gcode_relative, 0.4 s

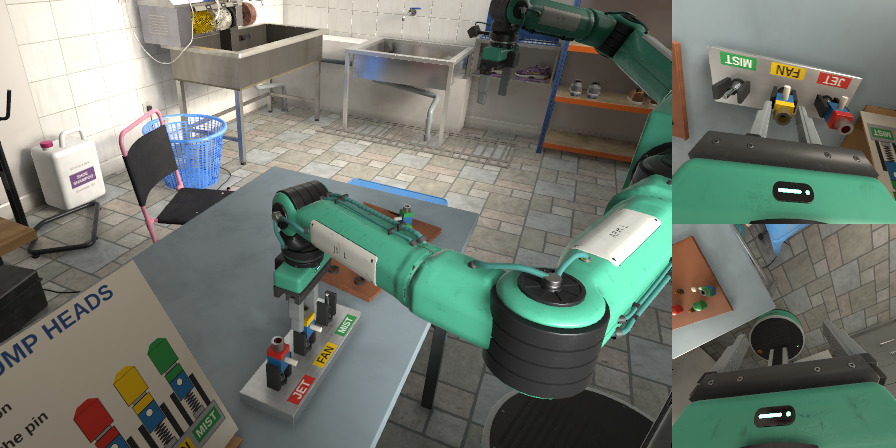R 549 -171 317, 0 0 -100, 0 -100 0, 110. L 474 601 97, 1 -1 -100, -29 96 -1, 36. Camera 30 1045 642, 56 -66 -50, -75 -66 3

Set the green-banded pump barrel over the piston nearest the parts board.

T2 G91 G1 X2.0 Y-8.1 Z42.9 A0.0 B0.0 C0.3 S36.2
